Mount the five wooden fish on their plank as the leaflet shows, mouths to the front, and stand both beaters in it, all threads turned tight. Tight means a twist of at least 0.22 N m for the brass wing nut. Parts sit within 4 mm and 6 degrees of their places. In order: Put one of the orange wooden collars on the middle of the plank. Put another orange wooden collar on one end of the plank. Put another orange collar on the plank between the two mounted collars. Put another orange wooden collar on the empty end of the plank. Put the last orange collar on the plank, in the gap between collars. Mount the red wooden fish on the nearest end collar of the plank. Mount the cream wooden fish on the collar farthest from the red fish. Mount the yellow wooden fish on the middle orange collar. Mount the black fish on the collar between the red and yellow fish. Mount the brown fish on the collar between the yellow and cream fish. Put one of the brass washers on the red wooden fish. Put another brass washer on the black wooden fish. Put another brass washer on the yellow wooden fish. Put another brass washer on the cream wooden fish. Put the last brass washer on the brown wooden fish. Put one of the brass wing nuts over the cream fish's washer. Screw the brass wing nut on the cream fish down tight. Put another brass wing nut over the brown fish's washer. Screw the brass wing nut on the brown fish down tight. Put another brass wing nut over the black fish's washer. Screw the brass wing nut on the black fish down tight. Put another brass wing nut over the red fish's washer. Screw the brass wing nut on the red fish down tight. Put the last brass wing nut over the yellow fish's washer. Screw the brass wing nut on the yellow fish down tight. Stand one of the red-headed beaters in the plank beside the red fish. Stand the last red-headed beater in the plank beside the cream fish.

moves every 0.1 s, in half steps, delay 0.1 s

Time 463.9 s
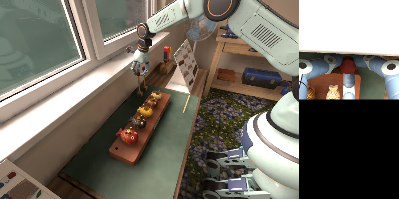C539 R481600441476597511576511564020t500481646i514508646m484509646e559508384

R500480500
R500462500
R499450497
R498448489500498500500
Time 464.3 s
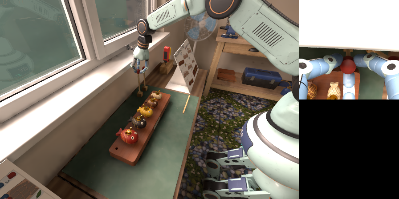C539 R481593441476597511576511564020t500481646i514508646m484509646e560505383

R493452457500492500500
R486456423498486499500
R482460401498482499500
R480466393498482499500
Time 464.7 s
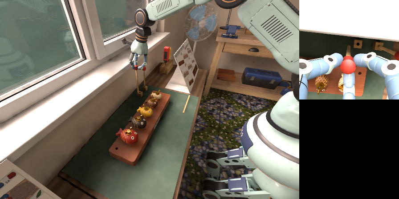C539 R478583426475597508570512571020t500481646i514508646m484509646e562497375

R481470388499480497500
R481472388499480497500
R481474388498480499500
R482476387498480499500
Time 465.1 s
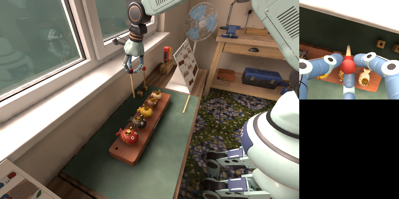C539 R474577402476597505558511580020t500481646i514508646m484509646e564489364

R480478386498480499500
R480480386497480501500
R480484386499480502500
R481486388500480500500
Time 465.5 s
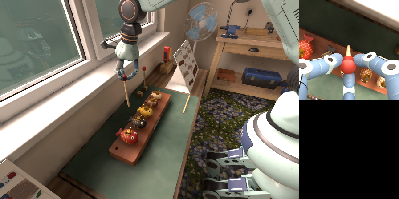C539 R470573376475597501546511588020t500481646i514508646m484509646e565485354

R479488387498480499500
R479492385497480501500
R480502383499480502500
R481510388499480502500
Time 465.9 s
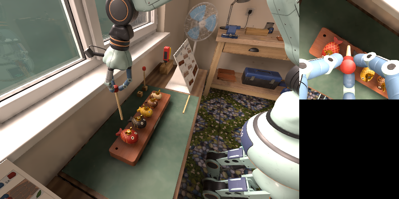C539 R465571351475597497532511594020t500481646i514508646m484509646e563484345

R482528401499480502500
R487546419499482502500
R491556448499486502500
R497554479499490502500
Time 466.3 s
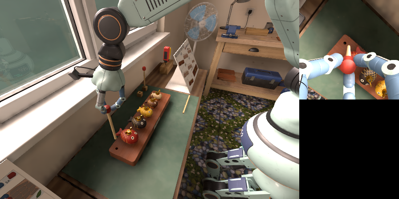C539 R462580333475597494519511598020t500481646i514508646m484509646e559488339

R499532494
R500512500
Rt500510495i488492494
hold
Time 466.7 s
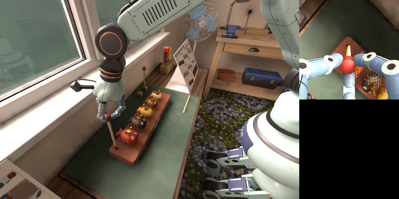C539 R462585332474596493517512598020t500481646i514508646m484509646e557489339

R502502501
R504514498
R503526495
R503520495
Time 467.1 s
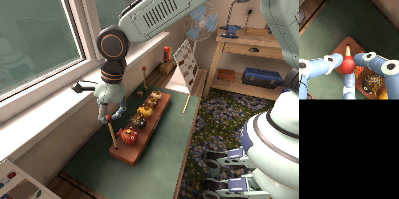C539 R462588332474596493517512598020t500481646i514508647m484509646e557490339

hold
hold
hold
R498500503i487493493m512492493
R494500506
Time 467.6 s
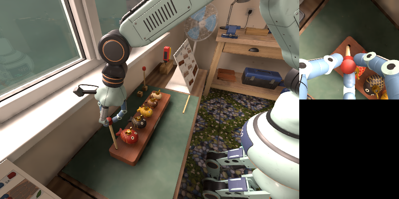C539 R463588332474596493517512598020t500481646i514508647m484509646e557490339

hold
R499500502
hold
hold
R500504500
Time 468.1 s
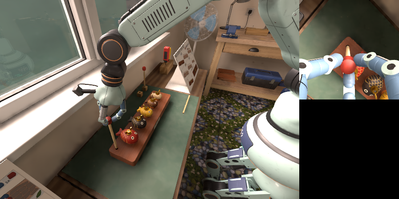C539 R462588332474596493517512598020t500481646i514508646m484509646e556491339

R500508500
R500510500
R500512500
hold
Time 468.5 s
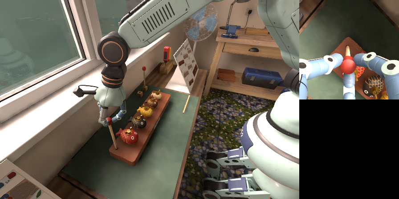C539 R462590332474596493517512598020t500481646i514508646m484509646e556491339

hold
hold
R500490500
R500482500
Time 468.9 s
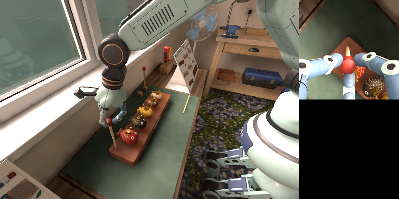C539 R462590332474596493517512598020t500481646i514508646m484509646e556491339

R500486500
hold
R500500500
hold
hold
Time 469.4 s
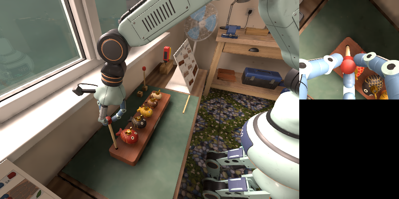C539 R462588332474596493517512598020t500481646i514508646m484509646e556491339

R500504500
R500510500
R500514500
R500512500
R500508500
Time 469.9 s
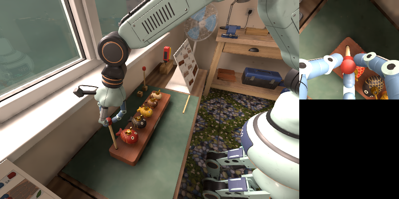C539 R462590332474596493517512598020t500481646i514508646m484509646e556491339

hold
hold
hold
R500488500
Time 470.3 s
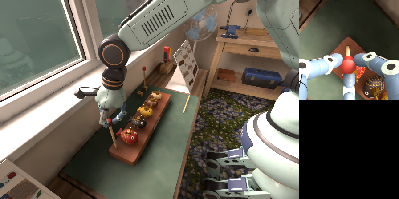C539 R462591332474596493517512598020t500481646i514508646m484509646e555492339

R500480500
R500486500
R500496500
hold
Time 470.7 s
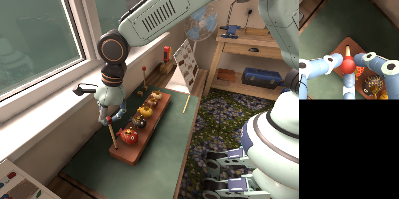C539 R462588332474596493517512598020t500481646i514508646m484509646e556491339

hold
R501504498
R503508499i488492493m511492493
R502512501
R500512500
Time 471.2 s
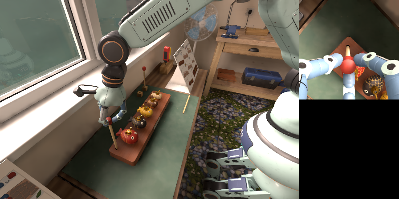C539 R462590332474596493517512598020t500481646i514508646m484509646e556491339

R500508500
hold
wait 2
R500498500
R500492500
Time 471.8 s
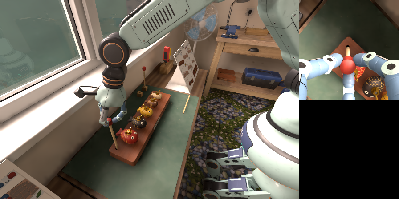C539 R462590332474596493517512598020t500481646i514507646m484508645e556491339

hold
hold
hold
R495498497
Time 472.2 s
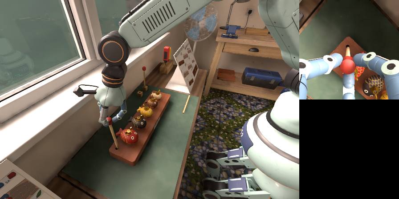C539 R462589332474596493517512598020t500481646i514507646m484508645e556491339

R494496494
R496498495t500511495m511493495
hold
hold
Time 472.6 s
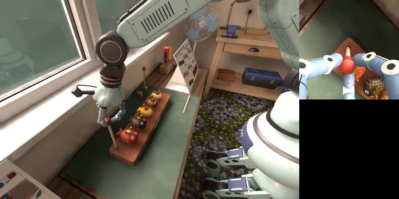C539 R461589331474596493517512598020t500481646i514507646m483509646e556491339

R498500503
R498502506
R499504504
R500508500
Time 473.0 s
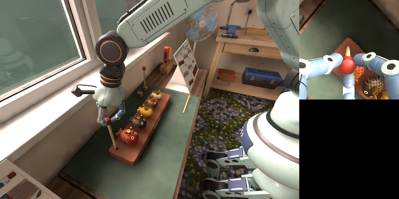C539 R461589332474596493517512598020t500481646i514507646m483509646e556492339

R500510500
R500508500
hold
R500506500
hold
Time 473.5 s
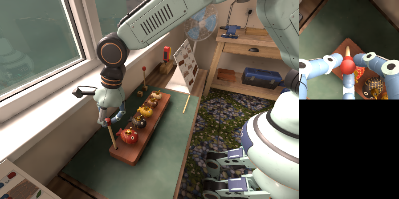C539 R461590332474596493517512598020t500481646i514507646m484509646e555492339

hold
R500500500
R500496500
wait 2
R500498500
hold
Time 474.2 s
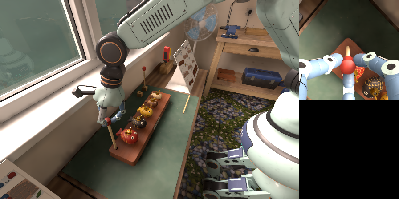C539 R461589332474596493517512598020t500481646i514508646m483509646e555492339

hold
R500496500
R500494500
hold
R501498498
